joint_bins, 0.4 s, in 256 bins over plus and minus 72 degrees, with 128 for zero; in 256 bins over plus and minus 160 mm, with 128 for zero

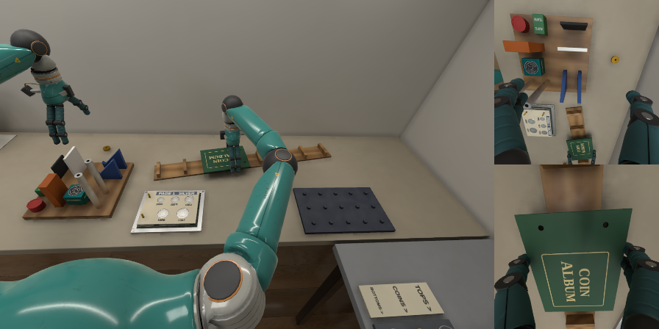R joints 112 55 -69 59 -90 95 19, 659 -246 37, -1 0 -100, -98 -19 1, 126, tips 0 -78 144, 12 72 146, -12 72 146. L joints 141 64 -92 63 -68 103 30, 608 261 219, 0 0 -100, 100 0 0, 126, tips 0 83 140, 12 -82 142, -12 -82 142. Torso joints 351. Base. Camera -32 -229 651, 72 -9 -68, -6 -100 6

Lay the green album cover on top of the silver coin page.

131 132 130 141 130 133 115 239 128 128 128 128 128 128 128 128 128 128 128 128 128 128 128 128 254 128 128 128 128 128 128 128 128 128 128 128 128 128
